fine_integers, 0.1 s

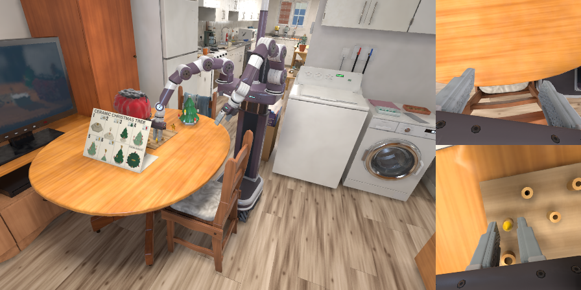R 535 -434 40, 26 3 -96, 11 -99 -1, 28. L 486 32 285, 2 -44 -90, -99 14 -9, 94. Base. Camera 1571 571 822, -77 -40 -50, -49 87 6
53473,-43368,4042,-30897,-1648,-4148,2768,48584,3158,28521,18242,-21427,5190,9400,0,0,0

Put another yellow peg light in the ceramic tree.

53471,-43368,4044,-30907,-1651,-4178,2768,48595,3165,28514,18241,-21425,5183,9400,1,-4,2
